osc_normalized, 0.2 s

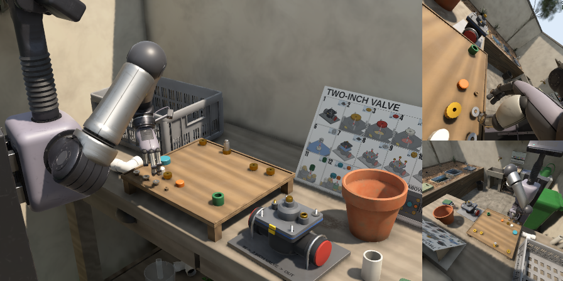R 319 16 111, -2 -3 -100, -30 -95 4, 30, tips 13 18 105, 20 61 105, 5 60 106, -8 34 55. Base. Camera -179 -1133 768, 47 78 -42, 85 -53 -4

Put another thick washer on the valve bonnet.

[0.009, 0.002, -0.073, -0.006, -0.011, 0.000, 0.25, 0.000, 0.000, 0.000, 0.000, 0.000, 0.000, 0.000, 0.000, 0.000, 0.000, 0.000, 0.000, 0.000, 0.000, 0.000]
